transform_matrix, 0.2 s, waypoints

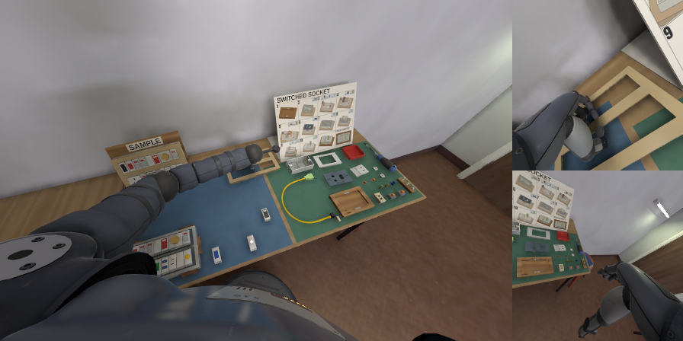R 359 -471 351, 0 0 -100, 97 -25 0, 96, tips 15 -12 123, 21 106 124, 4 106 125, -13 107 122, -28 104 102. L 625 163 4, 0 0 -100, -85 -52 0, 6, tips 19 -31 107, 19 -61 108, 6 -44 64, -10 -41 57, -21 -41 52. Base. Camera 122 16 656, 59 14 -80, 23 -97 0
right matrix: 0.246 0.969 0.002 0.359 0.969 -0.246 -0.001 -0.471 0.000 0.002 -1.000 0.351; gripper: 0.096; thumb: 0.015 -0.012 0.123; index: 0.021 0.106 0.124; middle: 0.004 0.106 0.125; ring: -0.013 0.107 0.122; little: -0.028 0.104 0.102
left matrix: 0.521 -0.853 -0.001 0.625 -0.853 -0.521 0.000 0.163 -0.001 0.001 -1.000 0.004; gripper: 0.006; thumb: 0.019 -0.031 0.107; index: 0.019 -0.061 0.108; middle: 0.006 -0.044 0.064; ring: -0.010 -0.041 0.057; little: -0.021 -0.041 0.052
base: 0.000 0.000 0.000

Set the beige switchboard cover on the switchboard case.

right matrix: 0.246 0.969 0.001 0.360 0.969 -0.246 -0.001 -0.471 0.000 0.002 -1.000 0.351
left matrix: 0.521 -0.854 -0.002 0.625 -0.854 -0.521 -0.001 0.163 0.000 0.003 -1.000 0.008; gripper: 0.000; thumb: 0.018 -0.042 0.101; index: 0.020 -0.048 0.102; middle: 0.006 -0.045 0.062; ring: -0.010 -0.042 0.056; little: -0.021 -0.041 0.051
